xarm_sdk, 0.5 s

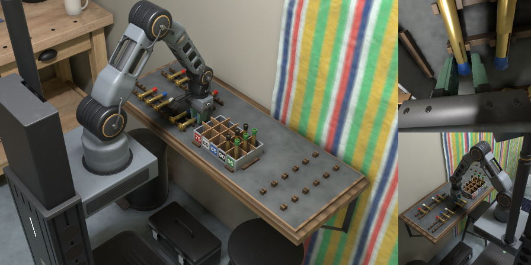R 462 17 34, -1 0 -100, 1 100 0, 23. Base. Camera -535 -1077 1216, 51 56 -65, 74 -67 1
arm.set_servo_cartesian([462.5, 17.3, 34.2, -180.0, -0.6, 179.2])
arm.set_gripper_position(210)
base.move(0.0, 0.0, 0.0)

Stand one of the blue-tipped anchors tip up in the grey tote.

arm.set_servo_cartesian([462.5, 17.3, 32.1, -180.0, -0.6, 179.2])
arm.set_gripper_position(156)
